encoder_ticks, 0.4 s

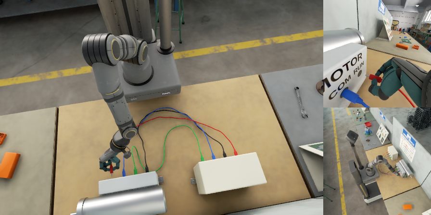R joints 29 34 16 127 56 -43 23, 478 -183 59, 61 -3 -80, -4 -100 0, 3, tips 15 26 90, 16 46 92, 5 38 52. Torso joints 578. Base. Camera 617 35 918, -41 5 -91, 19 98 -3
2381,2432,2233,3498,2685,1554,2314,3,15,26,90,16,46,92,5,38,52,578,0,0,2048

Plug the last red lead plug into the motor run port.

2380,2438,2232,3493,2685,1552,2314,0,15,31,87,19,35,85,5,38,53,578,0,0,2048
